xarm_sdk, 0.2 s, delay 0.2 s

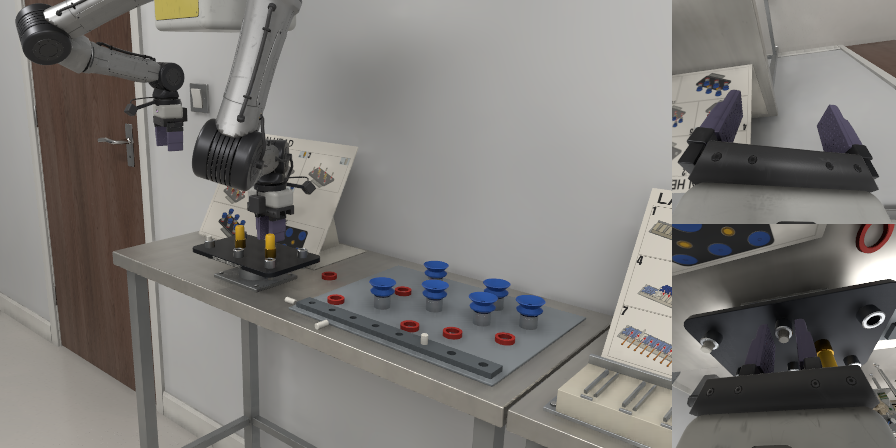R 108 27 84, 0 0 -100, 30 -96 0, 28. L 24 475 231, 0 0 -100, 0 100 0, 94. Base. Camera -477 -1253 489, 49 83 -26, 86 -50 1
right.set_servo_cartesian([107.9, 27.0, 83.9, -179.9, 0.1, 17.2])
right.set_gripper_position(249)
left.set_servo_cartesian([24.4, 474.6, 231.3, 180.0, 0.0, -180.0])
left.set_gripper_position(850)
base.move(0.0, 0.0, 0.0)

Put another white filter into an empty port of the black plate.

right.set_servo_cartesian([109.0, 22.9, 110.9, -179.9, 0.0, 17.3])
base.move(0.0, 0.1, 0.0)
